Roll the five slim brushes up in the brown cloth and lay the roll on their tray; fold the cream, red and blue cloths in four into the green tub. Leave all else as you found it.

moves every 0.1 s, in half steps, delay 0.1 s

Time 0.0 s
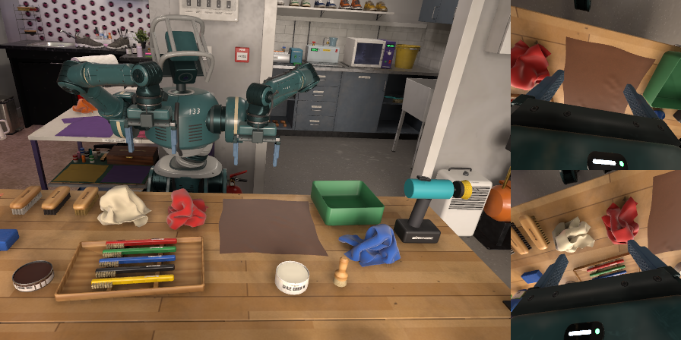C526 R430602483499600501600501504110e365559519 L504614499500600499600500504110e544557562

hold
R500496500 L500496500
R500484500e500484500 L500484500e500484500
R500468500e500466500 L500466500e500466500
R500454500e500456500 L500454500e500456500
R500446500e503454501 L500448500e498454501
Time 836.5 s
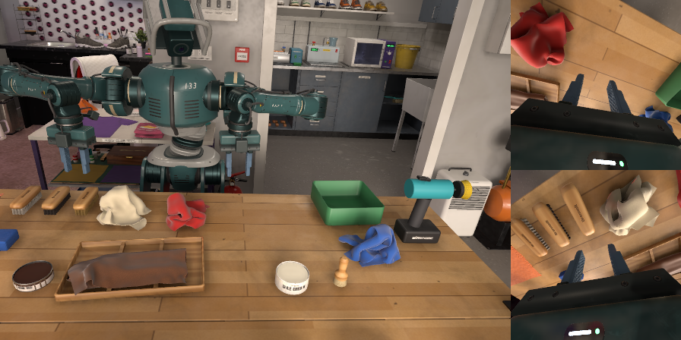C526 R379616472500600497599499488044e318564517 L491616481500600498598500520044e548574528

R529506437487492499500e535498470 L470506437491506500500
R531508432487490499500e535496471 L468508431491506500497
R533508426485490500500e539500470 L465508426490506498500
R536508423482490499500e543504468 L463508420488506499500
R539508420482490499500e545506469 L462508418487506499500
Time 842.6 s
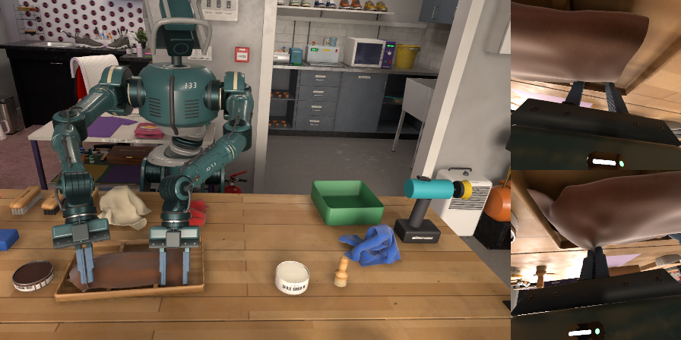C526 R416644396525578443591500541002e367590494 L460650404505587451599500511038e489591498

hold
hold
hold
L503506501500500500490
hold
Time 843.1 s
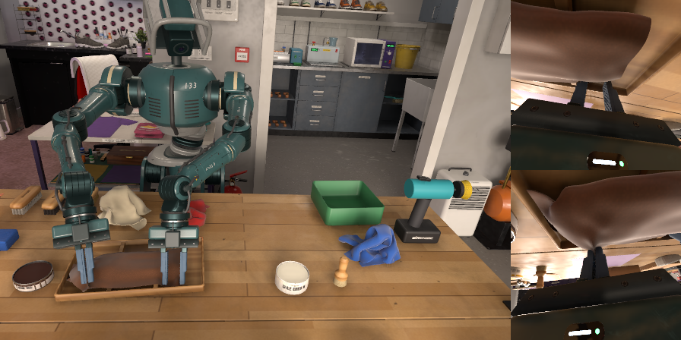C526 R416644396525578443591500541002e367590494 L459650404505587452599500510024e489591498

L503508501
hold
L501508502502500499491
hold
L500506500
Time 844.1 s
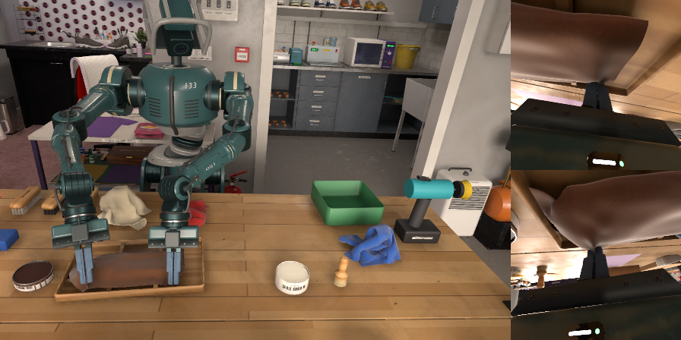C526 R415644396525578442591500540002e367590494 L459650404505587452599500510002e489591498

hold
hold
L500508500
hold
L500506500
R499502498
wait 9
L501508502
hold
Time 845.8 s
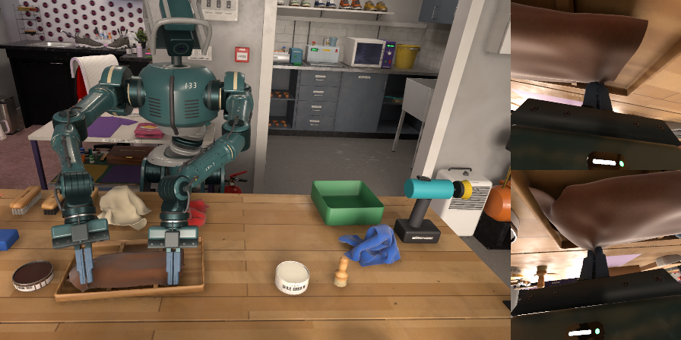C526 R415644396525578442591500540002e367590494 L459650404505587452599500510002e488591498

L500506500
hold
hold
L501508502
hold
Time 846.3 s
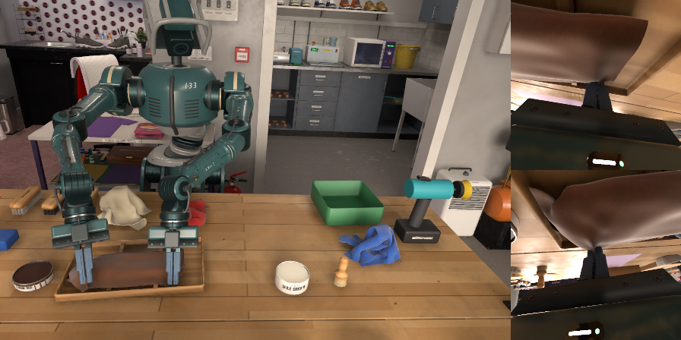C526 R415644396525578442591500540002e367590494 L459650404505587452599500510002e488591498

L500506500
hold
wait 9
L501508502
hold
L501506502
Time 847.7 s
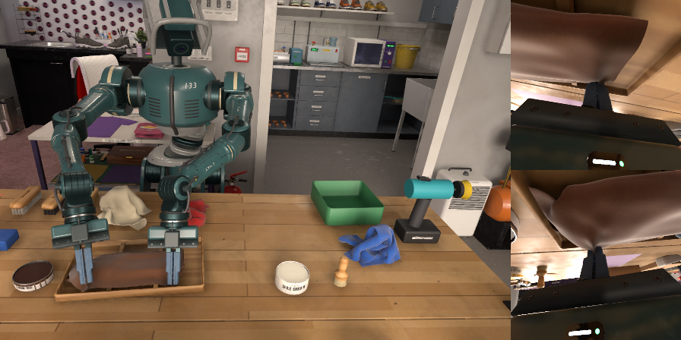C526 R415644396525578442591500540002e367590494 L459650404505587452599500510002e488592498

hold
hold
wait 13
R500486504500506500500 L502486504499498498500
R500470511500510500500e478472499 L501466508497498497500
R501460517499512498500e471460499 L503448512493498499500
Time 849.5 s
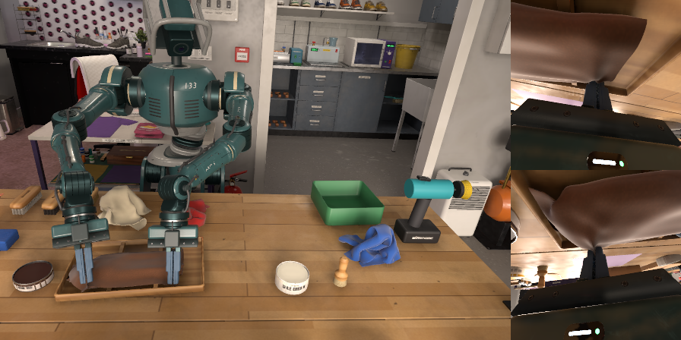C526 R415644396524578442592500539002e367589494 L459649405505587452599500511002e490591498

R500460520501514497500 L503444516493496499500
R499462522500512500500 L501448517493496499500
R498466525497508499500 L498456521491498500500
R496468526497506499500 L500460524491498500500
R498470525497506499500 L499466527491498500500
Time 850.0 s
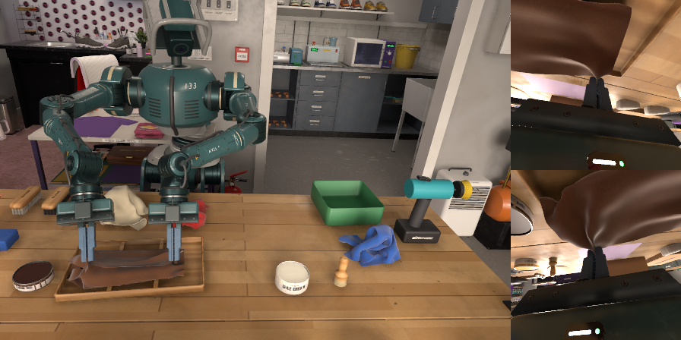C526 R415633402518577439596500529002e359579494 L459635409508583445599500513002e501584499

R499474527495506498500 L499470529491500500500
R498478529495506498500 L500476530493500499500e534482509
R497484534495504498500 L500478535490500498500e533480510
R497486538493504499500 L497482538488500499500
R496490541493504499500 L499488542488500499500
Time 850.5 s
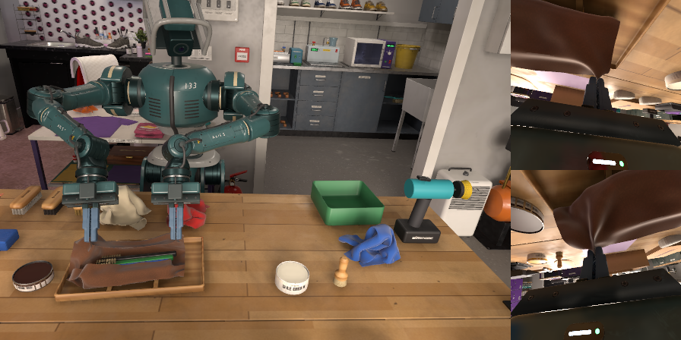C526 R414626410516574434597499524002e350574496 L459627418509578438599500514002e511579501

R497488538495502498500 L499488542488500499500
R497492534496502500500 L498492536490500498500
R499496527496502500500e485490506 L498494529493500499500
R500498515 L498496516
L500500504
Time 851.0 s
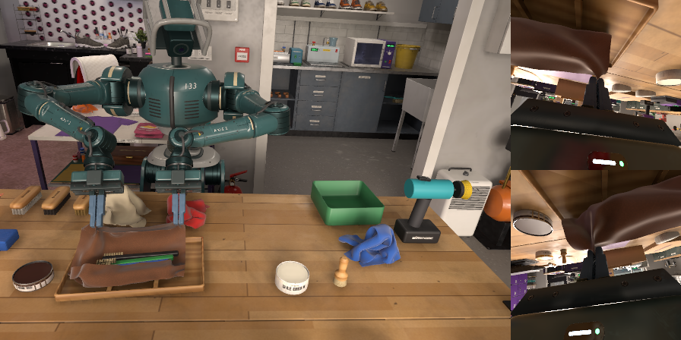C526 R413624420515570430598500521002e343572499 L458624428510571430599500514002e518578504

R500500500
hold
hold
hold
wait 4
R499504513502502499500 L499504512
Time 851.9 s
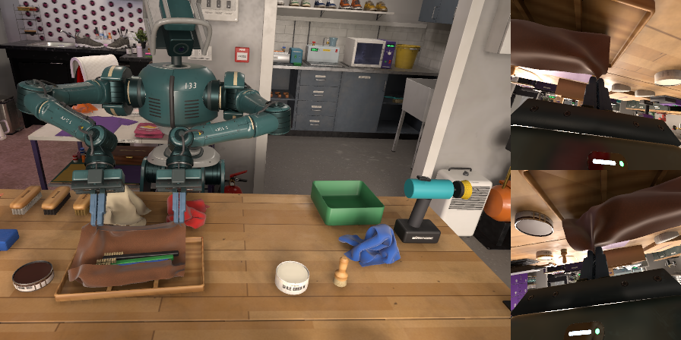C526 R413624420515570430598500521002e343571499 L458624429510571430599500514002e518578504

R498508529 L499508522
R496510541503504501500 L498510531502502499500
R498510545504504500500 L498512536502504499500
R497510543504504500500 L498512536503504501500
R496510541503504501500 L499512533
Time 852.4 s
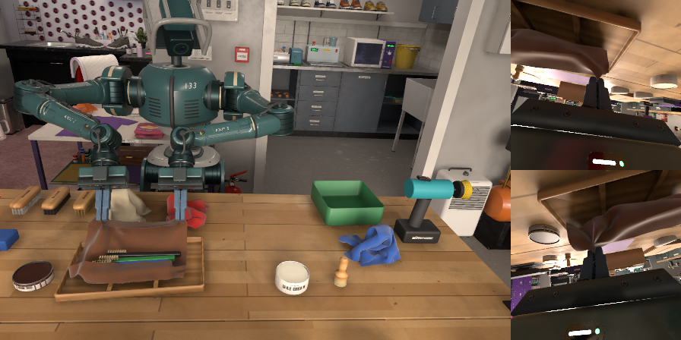C526 R413626430514571431598499519002e340571501 L458627436509572431599500512002e520579505

R497510538e492494506 L500510530500502500500e512498503
R497510534500502500500 L499510529499504498500
R498508531497504499500 L499508529497504499500
R498508531496504500500 L499506527
R498508529496502500500 L498506525496502500500
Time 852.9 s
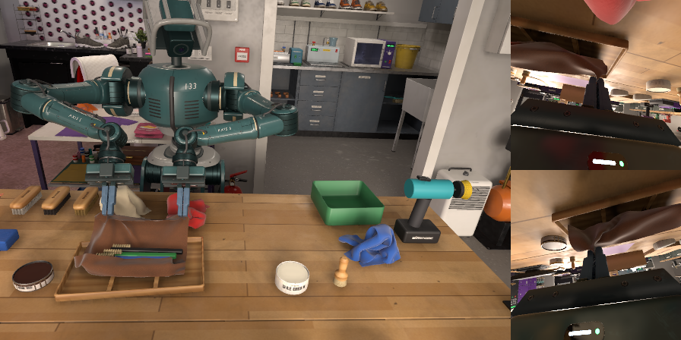C526 R412628439512571430599499516002e337571502 L457629444507571430600500509002e524580507

R499506527496502500500 L498506525494502501500
R498506525496502500500 L500506524494502501500
R500504524494502501500 L502504523493502499500
R500504524491502500500 L500504524493502499500
R500504524490502498500 L500502524491502500500
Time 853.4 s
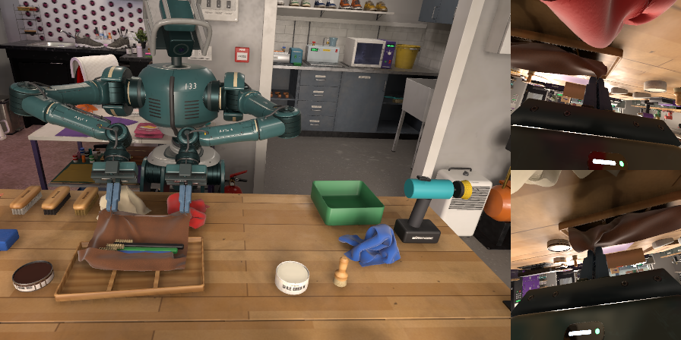C526 R412629447510567426599500514002e335573503 L457630451505567426600500507002e526582508

R500502524488502499500 L500500524488502499500e503502503
R499500522488502499500 L500500524488500499500e503500501
R498502521488502499500 L498500521489500500500
R498502516491502500500 L497502514491502500500
R501500508496500500500 L501502506
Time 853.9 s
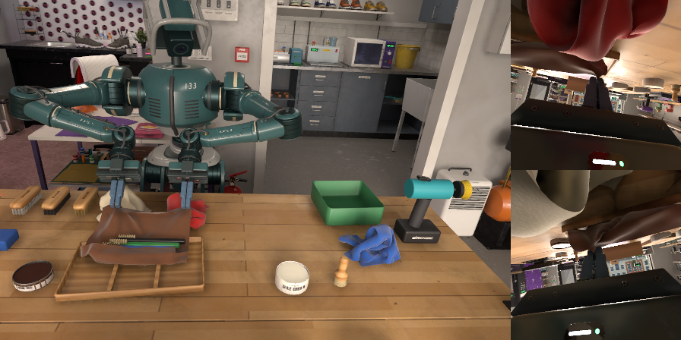C526 R411630453510559420599500512002e333576503 L457631457505559419600500506002e527583509

hold
R500500500
hold
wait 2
R500500500500500500510 L498498501500500500508
R500500500500500500507
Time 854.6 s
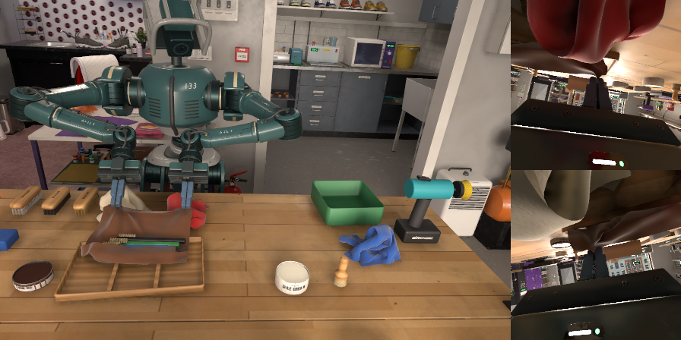C526 R411630453510558419599500513002e333577503 L457631457505558419600500506002e528584509

L501500502
hold
R500500500500500500510 L500502500500500500508
hold
L500500500
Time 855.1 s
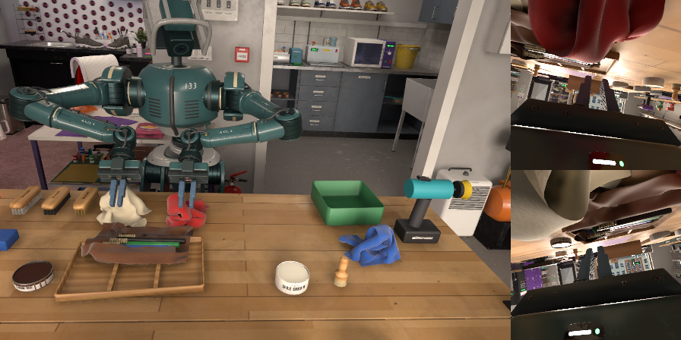C526 R411630453511558419599500513008e333577503 L457631458505558418600500505018e528584509

hold
hold
hold
hold
hold
R500500500500500500509 L500500500500500500509
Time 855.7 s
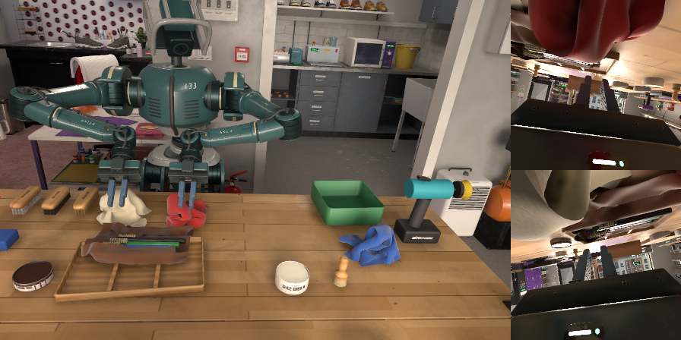C526 R411630453511558419599500513018e333577503 L457631458505558419600500505018e528584509

hold
hold
hold
R500500500500500500509 L500500500500500500509
hold
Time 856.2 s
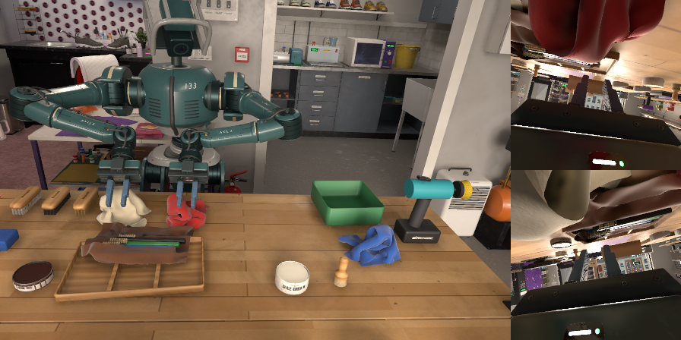C526 R411630453511558419599500513027e333577503 L457631458505558419600500505027e528584509

hold
R500498500 L499498498
R500494500503502501500 L499494498503500501500
R499490498504502500500e502480499 L499488498504500500500
R498488496507502501500e506480499 L499486498507500501500
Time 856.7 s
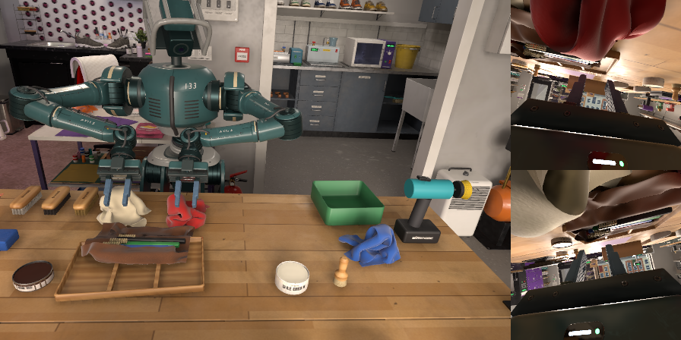C526 R411629453510559420599500512036e333577503 L457630457504559419600500506036e528583509

R498488496510502502500 L499488498509500500500
R498490496509502500500 L498490496509500500500
R499494494511502500500 L497494493509500500500
R499502492512502501500 L495502489512500501500
R498506486514502503500 L495506485513500501500
